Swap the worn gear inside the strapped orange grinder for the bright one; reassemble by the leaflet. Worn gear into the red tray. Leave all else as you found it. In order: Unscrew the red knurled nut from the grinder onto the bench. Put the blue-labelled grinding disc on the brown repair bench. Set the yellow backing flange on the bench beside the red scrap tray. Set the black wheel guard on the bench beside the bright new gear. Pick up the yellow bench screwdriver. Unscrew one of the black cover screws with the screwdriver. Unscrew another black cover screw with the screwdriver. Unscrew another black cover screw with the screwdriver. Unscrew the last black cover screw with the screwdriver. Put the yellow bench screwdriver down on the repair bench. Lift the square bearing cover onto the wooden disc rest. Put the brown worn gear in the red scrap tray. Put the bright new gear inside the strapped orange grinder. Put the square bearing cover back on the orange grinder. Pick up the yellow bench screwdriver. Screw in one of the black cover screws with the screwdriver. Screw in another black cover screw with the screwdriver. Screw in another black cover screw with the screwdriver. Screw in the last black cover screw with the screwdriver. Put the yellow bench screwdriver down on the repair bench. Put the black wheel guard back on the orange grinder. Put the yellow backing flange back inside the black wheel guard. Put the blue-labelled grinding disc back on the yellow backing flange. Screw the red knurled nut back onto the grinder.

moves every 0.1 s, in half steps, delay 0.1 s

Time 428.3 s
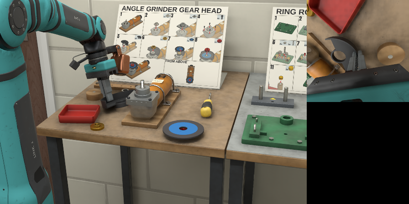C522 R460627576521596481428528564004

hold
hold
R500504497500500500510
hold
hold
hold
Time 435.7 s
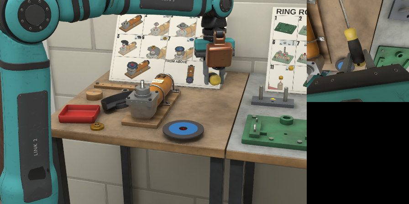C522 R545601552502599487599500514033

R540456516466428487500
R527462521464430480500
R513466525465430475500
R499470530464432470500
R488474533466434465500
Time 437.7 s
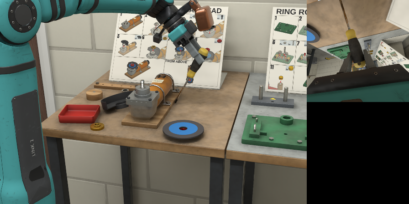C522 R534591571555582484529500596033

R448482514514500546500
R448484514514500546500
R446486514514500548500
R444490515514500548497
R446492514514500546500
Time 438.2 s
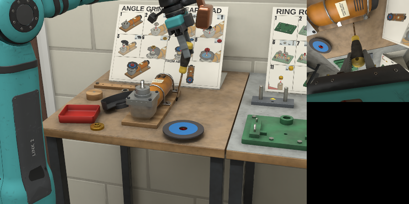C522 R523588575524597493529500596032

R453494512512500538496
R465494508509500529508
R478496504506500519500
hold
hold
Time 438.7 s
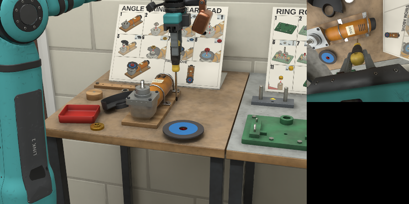C522 R515587577501600499529500596032

hold
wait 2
R498496499501500502490
R498498499
R497504497
R495510497
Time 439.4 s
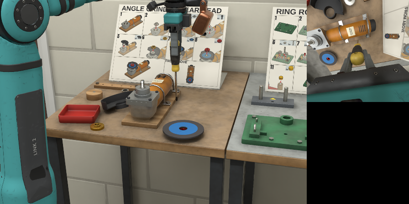C522 R516587577500600499529500596031

R495510497
hold
hold
hold
R498474499501516502500
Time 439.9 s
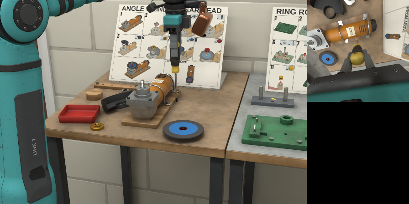C522 R515589577501600499529500596031

R498442499501532502500
R497402499503550501500
R495380493501564502500
R489374477500582500500
R477384455498596501500
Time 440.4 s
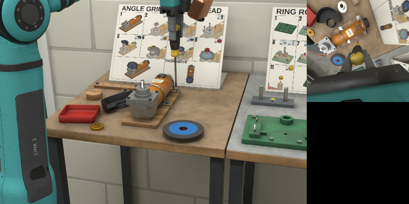C522 R515570576500600500563500578031

R462416425500606500500
R451450399500610500500
R443478382500610500500
R440490375499610502500
R439496375498608501500
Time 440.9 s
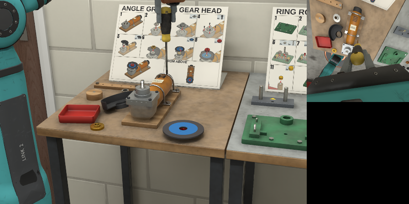C522 R505559556500600501600500507031

R442498380498604502500
R449498397498590500500
R460498418498570501500
R477498449498542501500
R488498474498520501500
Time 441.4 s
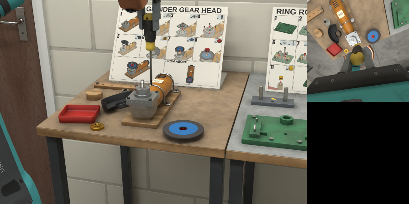C522 R495559535500600500585500447031

hold
hold
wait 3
R500506493502500499500
R501514487501502497500
R501520483
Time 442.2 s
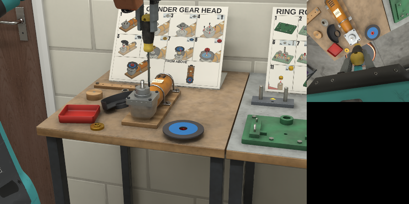C522 R495560534500600500583500445031

R499520484500504500500
R499520488
R500522493500502500500
R501526497
R499528498500494500500
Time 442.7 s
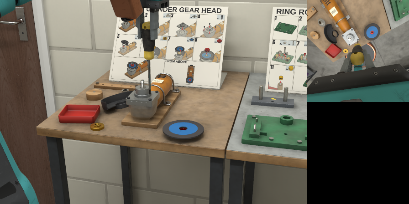C522 R495565531500600500582500443031

R499520498500454500500
R499510498500410500500
R502504499500378500500
R502504499500366500500
R500502500500362500500
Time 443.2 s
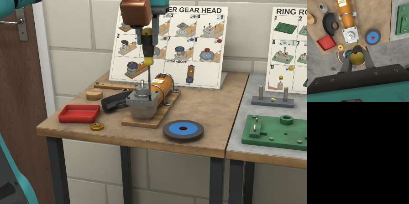C522 R495568532500600500600500492031

R500502500502362500500
R500502500502362500500
R500502500502362501500
R498502499503362500500
R497502500503362500500
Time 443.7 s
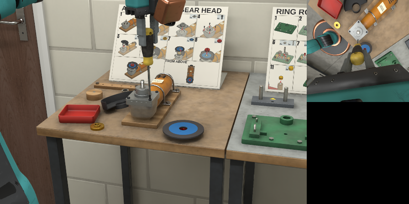C522 R495568532500600499557501582031

R497502499503362501500
R498502501502362501500
R498502500502362502500
R498502500502362502500
R498502499501362503500
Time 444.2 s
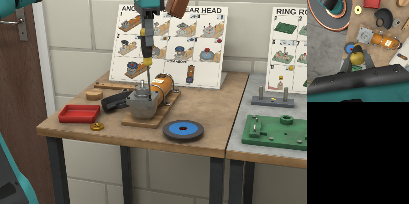C522 R495567532501600499457501590031

R497502498502362504500
R497502497502362504500
R498502497502362503500
R497502497501362502500
R498502498500362502500
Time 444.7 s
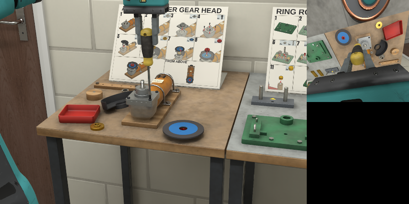C522 R495567532501600500400501509031

R498502498500362502500
R499502498499362504500
R499502497498362504500
R500502497499362502500
R500502497498362501500
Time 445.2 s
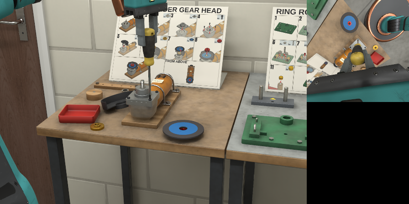C522 R495567532501600500443501418031

R500502496498362501500
R501502498498362501500
R500502498498370500500
R500502498498408500500
R501502498500452500500
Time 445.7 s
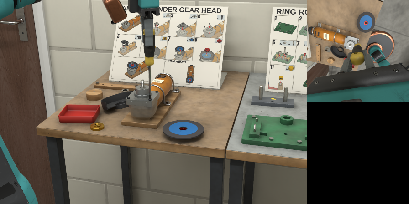C522 R495567532500600500539500408031

hold
hold
hold
R499494497500516500500
R499488497500536500500
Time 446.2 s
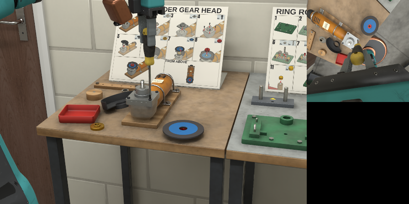C522 R495567532500600500550500414031

R499486497500574500500
R499490497500606500500
R499494497500628500500
R498498500500634500500
R498498500502636500500
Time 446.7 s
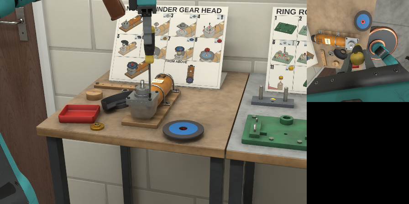C522 R495566532500600499485499401031

R498498499502636499500
R499498498502636499500
R499498498500636500500
R500498500500638500500
R500496500500638500500
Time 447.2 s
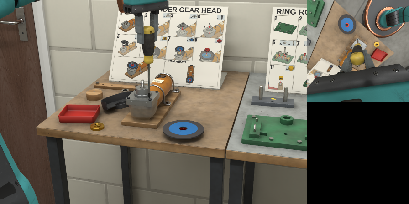C522 R495566532500600500407500463031

R501496498500636500500
R500498498500636500500
R500498498500636498500
R499498498499638498500
R499498498502638499500
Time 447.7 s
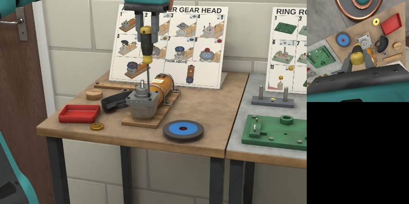C522 R495566532500600500421500561031

R500498497501638499500
R499498497500636500500
R501498498500636500500
R500498498500636500500
R500496496500638500500
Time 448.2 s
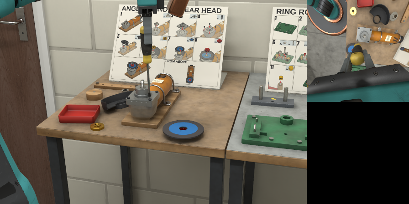C522 R495566532500600501513499599031

R499496496500638500500
R500498496498630501500
R500506497498590501500
R500514497500538500500
R498512499500468500500
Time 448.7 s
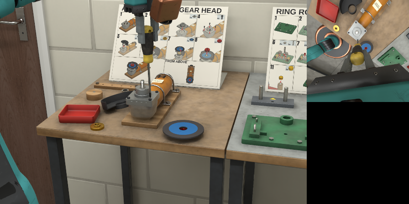C522 R495567532500600500586500552031

R500506500502414501500
R500502500502378501500
R500502500501366501500
R497502500503362500500
R497502499503360501500
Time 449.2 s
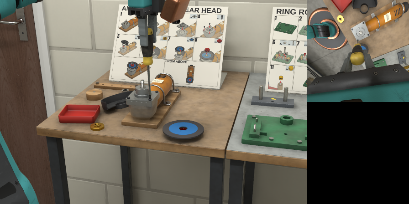C522 R495567532500600499532501595031

R498502498502360502500
R498502500502360502500
R498502500502360502500
R496502498501360503500
R497502498500362503500
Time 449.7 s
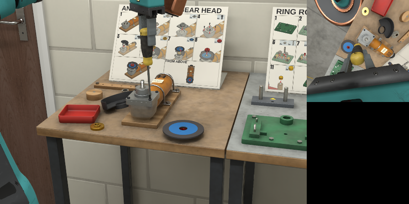C522 R495567532501600499434501575031

R497502497501362501500
R498502497502362503500
R499502496501360504500
R498502498500360502500
R498502498500360502500
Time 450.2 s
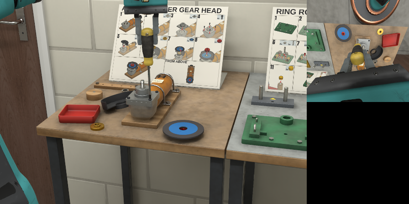C522 R495567532501600500402501481031

R499502498499360502500
R499502497499360502500
R500502497499362502500
R499502496498362501500
R500502496498360501500
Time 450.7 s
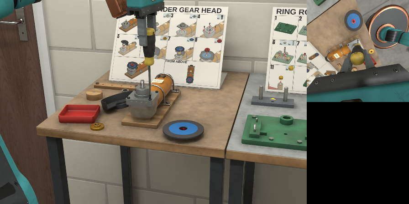C522 R495567532501600500467500406031

R499502496498368500500
R500502498498406500500
hold
hold
hold
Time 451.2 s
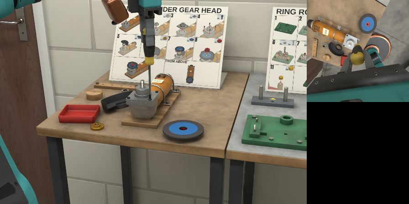C522 R495567532500600500537500407031

R499502497500498500500
hold
R499502497500502500500
R501494498500514500500
R501488498500534500500
R499486497500570500500
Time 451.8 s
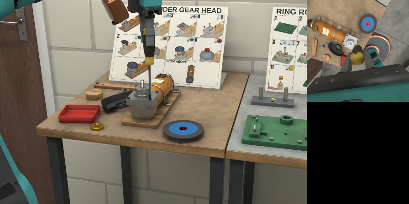C522 R495567532500600500530499405031

R499490497500606500500
R498494498502628500500
R498498498502636500500
R498498498502636500500
R499498498500636500500
